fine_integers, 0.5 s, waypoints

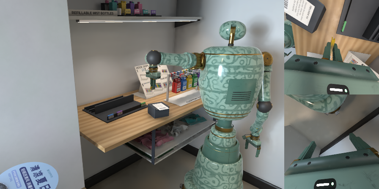R 87 -311 467, 0 0 -100, 98 18 0, 110. L 232 492 992, 0 1 -100, 77 64 1, 9. Base. Camera -1388 732 1500, 94 -9 -33, -9 -100 1
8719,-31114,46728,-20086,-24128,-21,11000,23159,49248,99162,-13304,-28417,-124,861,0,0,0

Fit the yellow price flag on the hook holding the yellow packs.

8731,-31112,46744,-20090,-24122,-22,11000,30659,34229,106324,-13436,-28365,-113,0,6,8,0
